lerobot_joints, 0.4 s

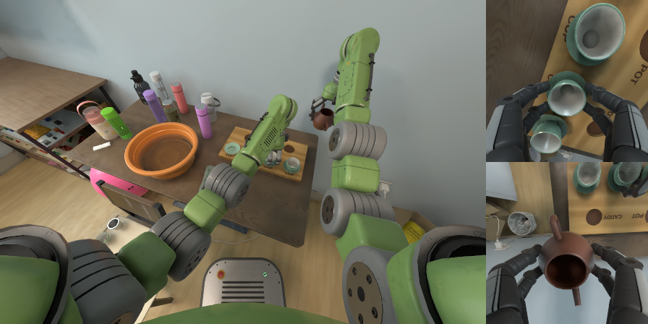R joints 14 58 37 22 108 161 27, 662 -341 952, 0 0 -100, 39 92 0, 72, tips 19 -45 147, 18 44 147, -18 43 147, -18 -44 147. L joints -34 41 34 33 127 139 -19, 568 -130 809, 0 1 -100, 100 0 0, 52, tips 19 34 146, 18 -34 146, -18 -34 147, -18 34 146. Torso joints 547. Base. Head 0 53. Camera 109 -2 1385, 60 0 -80, 0 -100 0
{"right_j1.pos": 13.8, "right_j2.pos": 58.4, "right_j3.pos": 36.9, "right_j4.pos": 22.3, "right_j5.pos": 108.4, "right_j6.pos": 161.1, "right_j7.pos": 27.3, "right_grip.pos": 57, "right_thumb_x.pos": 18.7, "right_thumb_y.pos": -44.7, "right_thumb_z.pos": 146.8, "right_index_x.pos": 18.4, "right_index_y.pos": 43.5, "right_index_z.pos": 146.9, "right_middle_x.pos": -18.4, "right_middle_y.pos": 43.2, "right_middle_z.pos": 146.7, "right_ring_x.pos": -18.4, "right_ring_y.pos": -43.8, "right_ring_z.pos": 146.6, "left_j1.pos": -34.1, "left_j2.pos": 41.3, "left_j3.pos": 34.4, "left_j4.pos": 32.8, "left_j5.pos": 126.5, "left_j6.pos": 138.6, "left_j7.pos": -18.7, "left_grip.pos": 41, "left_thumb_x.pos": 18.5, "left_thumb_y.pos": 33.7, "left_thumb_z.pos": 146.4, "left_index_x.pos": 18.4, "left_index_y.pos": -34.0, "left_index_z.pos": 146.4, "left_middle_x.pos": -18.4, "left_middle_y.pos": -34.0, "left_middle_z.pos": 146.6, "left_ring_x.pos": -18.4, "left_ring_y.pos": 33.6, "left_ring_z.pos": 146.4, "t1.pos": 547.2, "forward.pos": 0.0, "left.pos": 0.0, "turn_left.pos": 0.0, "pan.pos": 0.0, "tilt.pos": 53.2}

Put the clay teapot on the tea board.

{"right_j1.pos": 11.0, "right_j2.pos": 54.7, "right_j3.pos": 41.7, "right_j4.pos": 19.4, "right_j5.pos": 113.3, "right_j6.pos": 155.8, "right_j7.pos": 20.0, "right_grip.pos": 45, "right_thumb_x.pos": 18.5, "right_thumb_y.pos": -37.2, "right_thumb_z.pos": 146.6, "right_index_x.pos": 19.4, "right_index_y.pos": 30.5, "right_index_z.pos": 145.9, "right_middle_x.pos": -17.4, "right_middle_y.pos": 30.2, "right_middle_z.pos": 145.7, "right_ring_x.pos": -17.4, "right_ring_y.pos": -28.8, "right_ring_z.pos": 145.6, "left_j1.pos": -31.1, "left_j2.pos": 38.7, "left_j3.pos": 43.8, "left_j4.pos": 31.7, "left_j5.pos": 117.0, "left_j6.pos": 150.8, "left_j7.pos": -27.0, "left_grip.pos": 41, "left_thumb_x.pos": 18.5, "left_thumb_y.pos": 33.9, "left_thumb_z.pos": 146.4, "left_index_x.pos": 18.4, "left_index_y.pos": -34.6, "left_index_z.pos": 146.4, "left_middle_x.pos": -18.4, "left_middle_y.pos": -34.6, "left_middle_z.pos": 146.6, "left_ring_x.pos": -18.4, "left_ring_y.pos": 33.8, "left_ring_z.pos": 146.4, "t1.pos": 545.9, "forward.pos": 0.0, "left.pos": -0.1, "turn_left.pos": 0.0, "pan.pos": 0.0, "tilt.pos": 53.2}
